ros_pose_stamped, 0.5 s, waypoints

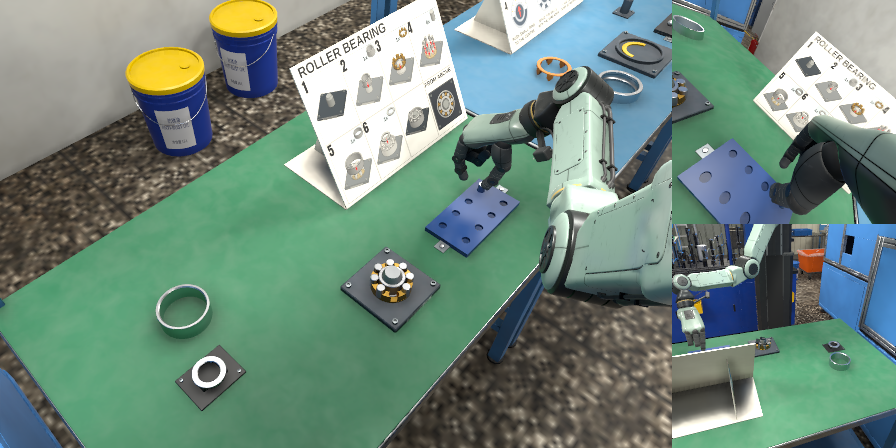R 511 -413 83, 0 0 -100, 96 28 0, 14, tips 19 33 148, 21 79 150, 8 53 89, -13 48 79. Camera 108 288 818, 50 -43 -76, -64 -77 1
pose: {position: {x: 0.5109, y: -0.4133, z: 0.0829}, orientation: {x: 0.600, y: 0.800, z: -0.001, w: 0.000}}
gripper: {position: 0.0139}
thumb: {thumb_x: 0.0191, thumb_y: 0.0331, thumb_z: 0.1485}
index: {index_x: 0.0205, index_y: 0.0794, index_z: 0.1504}
middle: {middle_x: 0.0082, middle_y: 0.0528, middle_z: 0.0890}
ring: {ring_x: -0.0132, ring_y: 0.0483, ring_z: 0.0792}

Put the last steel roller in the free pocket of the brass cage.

pose: {position: {x: 0.5185, y: -0.4600, z: 0.0473}, orientation: {x: 0.606, y: 0.795, z: -0.001, w: -0.001}}
gripper: {position: 0.0136}
thumb: {thumb_x: 0.0191, thumb_y: 0.0332, thumb_z: 0.1485}
index: {index_x: 0.0204, index_y: 0.0792, index_z: 0.1504}
middle: {middle_x: 0.0080, middle_y: 0.0528, middle_z: 0.0889}
ring: {ring_x: -0.0133, ring_y: 0.0483, ring_z: 0.0793}
